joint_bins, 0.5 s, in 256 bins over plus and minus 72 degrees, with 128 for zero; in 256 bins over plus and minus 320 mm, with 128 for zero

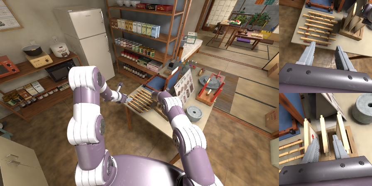R joints -20 67 14 50 115 -42 108, 687 -107 950, 55 -45 -71, -64 -77 -1, 38. L joints 15 32 6 117 109 32 34, 543 205 1062, 62 -35 -70, -48 -88 0, 53. Torso joints 790. Base. Camera 24 16 1668, 69 12 -71, 18 -98 0

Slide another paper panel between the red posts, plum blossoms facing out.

129 131 126 125 129 128 126 1 128 128 128 128 128 128 128 145 128 128 128 128
